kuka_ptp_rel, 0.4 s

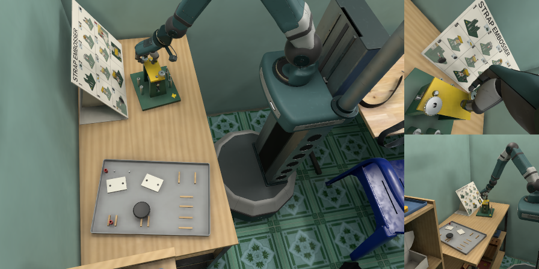R joints 27 35 118 -11 -20, 539 -242 156, -4 -21 -98, 98 -20 0, 16, tips 16 25 124, 15 68 125, 7 44 74. Torso joints 719. Base. Camera 580 617 1083, -17 -46 -87, -97 21 8

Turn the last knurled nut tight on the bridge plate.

PTP_REL {A1 0.99, A2 3.07, A3 -6.66, A4 3.55, A5 0.28}
GRIP(14.5)
SET_thumb({thumb_x -1.1, thumb_y -1.1, thumb_z 0.5})
SET_base({forward 0.2, left 0.0, turn_left 0.02})
